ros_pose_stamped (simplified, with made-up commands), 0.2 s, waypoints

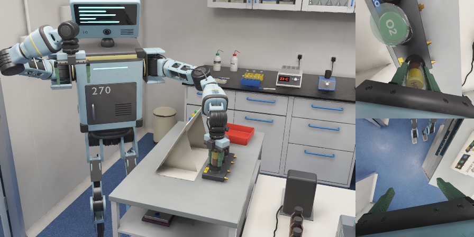R 389 -187 432, 0 0 -100, 0 100 0, 110. L 594 387 77, -1 1 -100, 91 41 0, 42. Base. Camera 1934 -202 840, -89 27 -36, 29 96 1
right_pose: {position: {x: 0.3889, y: -0.1869, z: 0.4319}, orientation: {x: 0.001, y: -1.000, z: -0.002, w: 0.001}}
right_gripper: {position: 0.1100}
left_pose: {position: {x: 0.5937, y: 0.3869, z: 0.0770}, orientation: {x: -0.543, y: -0.839, z: -0.001, w: 0.004}}
left_gripper: {position: 0.0417}
base: {forward: 0.0000, left: 0.0000, turn_left: 0.000}

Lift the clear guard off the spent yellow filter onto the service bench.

right_pose: {position: {x: 0.3887, y: -0.1868, z: 0.4318}, orientation: {x: 0.001, y: -1.000, z: -0.002, w: 0.001}}
left_gripper: {position: 0.0281}
base: {forward: 0.0000, left: -0.0001, turn_left: 0.000}
